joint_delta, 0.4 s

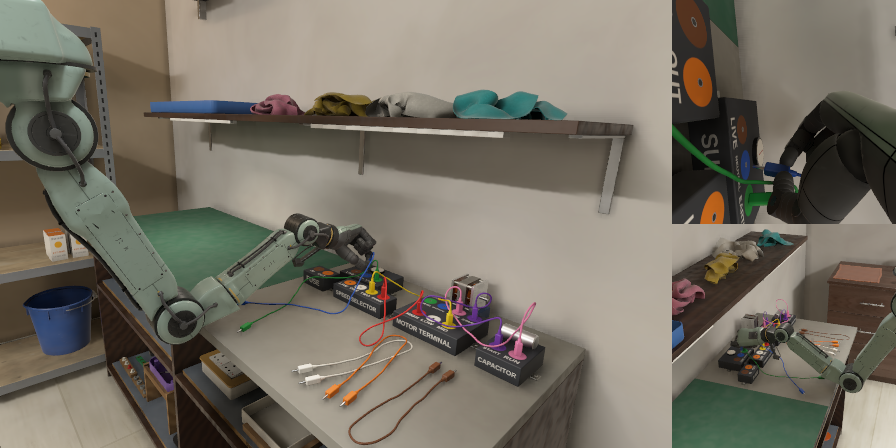R joints 5 19 102 1 -51 -51, 785 -71 81, 59 -50 -64, 78 56 28, 0, tips 22 41 129, 24 67 132, 8 55 75, -14 51 67. Torso joints 501. Base. Camera -25 -810 468, 65 72 -25, 75 -66 3

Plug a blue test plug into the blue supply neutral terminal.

R461500492401500467499t501508497i502491495m500500500r500500501 B500500500
